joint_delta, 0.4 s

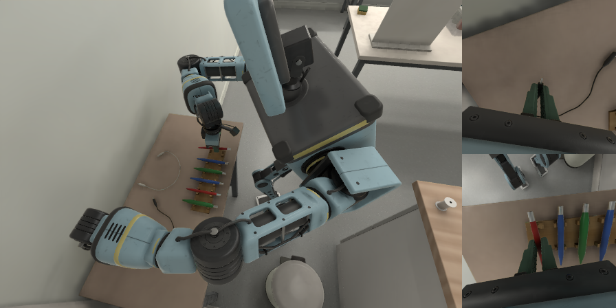R joints 113 31 -81 133 89 -98 119, 339 -92 56, -1 0 -100, 31 95 0, 10. L joints 131 18 -116 51 113 -79 154, 674 200 54, 0 -1 -100, -82 -58 1, 8. Torso joints 358. Base. Camera 367 399 750, -10 -54 -84, -97 23 -4

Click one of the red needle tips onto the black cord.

R501498504500503494199490 L484505550496457473174493 B500500500
